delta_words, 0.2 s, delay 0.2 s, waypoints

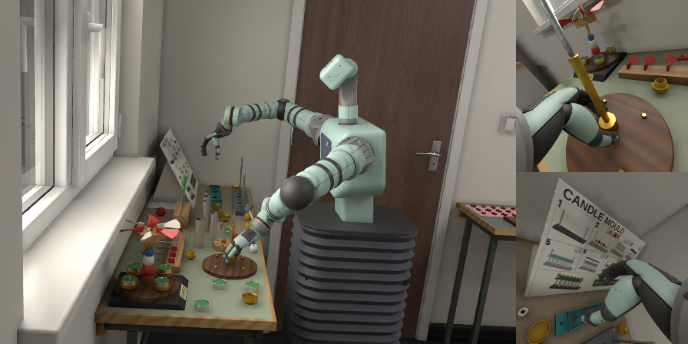R -153 466 2168, 0 100 0, -75 0 66, 60, tips 13 3 105, 20 76 105, 5 76 105. L -25 655 1556, -36 91 21, 49 0 87, 38, tips 13 -14 105, 20 -64 105, 5 -64 106. Base. Camera 689, 2 23 97, 100 -9 0

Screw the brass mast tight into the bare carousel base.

R right 0 close 1t500500500i500500500m500500500 L right 1 away 1 ccw 29 open 1t500501500i500500500m500500500 B500500500
